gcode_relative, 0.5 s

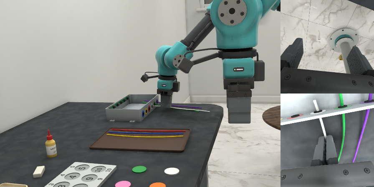R 783 -172 29, 10 -1 -99, -11 -99 0, 3. L 541 409 170, 0 0 -100, 0 -100 0, 94. Camera 573 1047 350, 24 -95 -21, -97 -23 -8

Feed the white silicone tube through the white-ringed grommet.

T1 G91 G1 X31.7 Y-1.4 Z0.3 A0.0 B0.0 C0.0 S0.0
